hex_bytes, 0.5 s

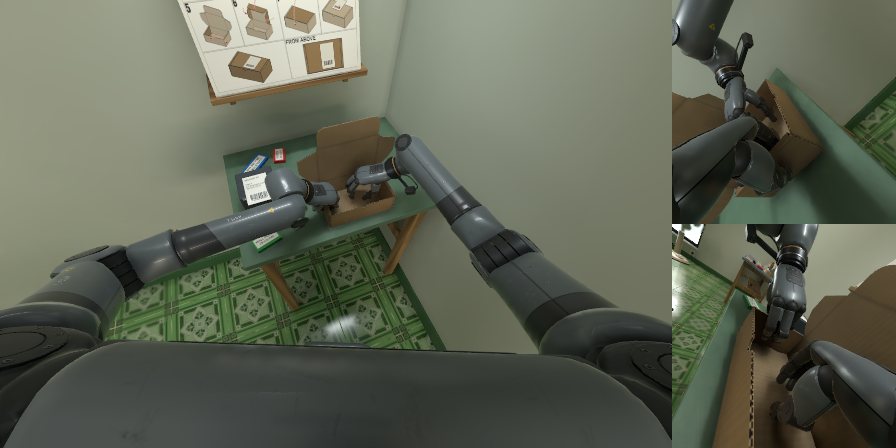R 76 621 498, -23 97 2, -97 -24 10, 26, tips 17 26 124, 25 68 125, 6 68 124, -13 40 67. L -39 608 435, -11 96 26, -92 0 -39, 4, tips 16 -42 122, 25 -63 124, 6 -63 122, -14 -43 56. Base. Head 2 58. Camera 1445, 0 85 53, 100 0 0

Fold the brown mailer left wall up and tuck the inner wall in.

800800800800800800BAF7FC8038038008008008008008008008008007FB7EE7D880C7D0816EB47D191F8867F47B2812800792823800800800801800803800800
